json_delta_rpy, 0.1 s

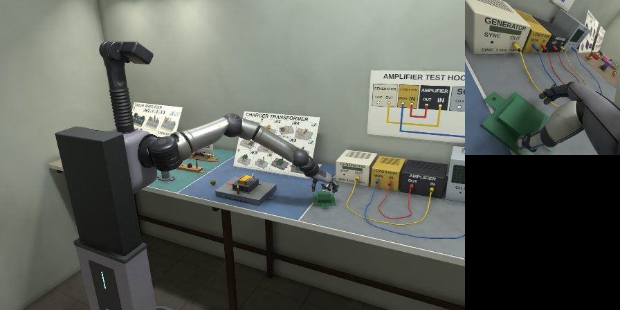R 537 -569 59, 28 12 -95, 36 -93 -1, 68, tips 12 -1 104, 20 80 105, 6 79 106, -8 34 55. Base. Camera -867 -1021 766, 79 50 -35, 51 -86 -6

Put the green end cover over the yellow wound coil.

{"arm": {"position": {"x": 2.8, "y": 0.7, "z": -7.9}}}
